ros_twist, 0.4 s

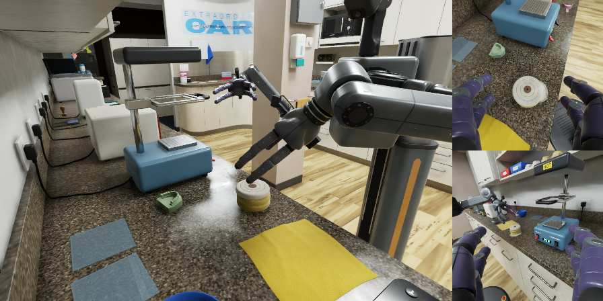R 536 -106 240, -1 99 -14, 100 0 -9, 151, tips 22 -87 176, 22 87 176, -22 87 176, -22 -87 176. L 381 386 142, 61 -27 -74, -41 -91 0, 135, tips 22 77 176, 22 -77 176, -22 -77 176, -22 77 176. Camera 350 976 395, 20 -91 -36, -98 -20 -2

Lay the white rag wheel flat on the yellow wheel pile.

right_twist: {linear: {x: 0.000, y: 0.000, z: 0.000}, angular: {x: 0.00, y: 0.00, z: 0.00}}
right_gripper: {position: 0.151}
right_thumb: {thumb_x: 0.000, thumb_y: 0.000, thumb_z: 0.000}
right_index: {index_x: 0.000, index_y: 0.000, index_z: 0.000}
right_middle: {middle_x: 0.000, middle_y: 0.000, middle_z: 0.000}
right_ring: {ring_x: 0.000, ring_y: 0.000, ring_z: 0.000}
left_twist: {linear: {x: -0.042, y: 0.021, z: 0.046}, angular: {x: 0.00, y: 0.00, z: 0.00}}
left_gripper: {position: 0.135}
left_thumb: {thumb_x: 0.000, thumb_y: 0.000, thumb_z: 0.000}
left_index: {index_x: 0.000, index_y: 0.000, index_z: 0.000}
left_middle: {middle_x: 0.000, middle_y: 0.000, middle_z: 0.000}
left_ring: {ring_x: 0.000, ring_y: 0.000, ring_z: 0.000}
